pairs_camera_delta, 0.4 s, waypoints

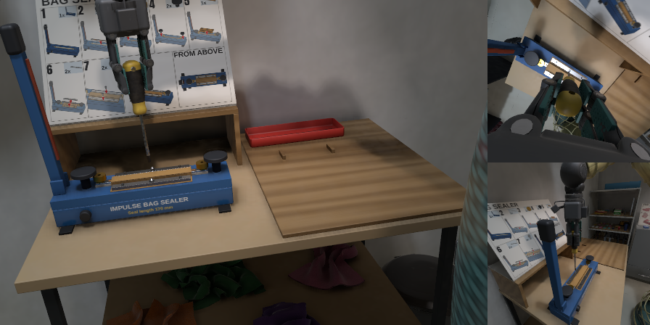R -205 -154 851, 8 91 40, 91 -23 34, 31. Base. Camera 435, -7 -92 -40

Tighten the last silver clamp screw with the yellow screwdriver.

position x=+0 y=+2 z=-1 rotation rx=-4.4 ry=-47.9 rz=-20.9 grip=-31 | base forward=+0 left=+0 turn_left=+0.0
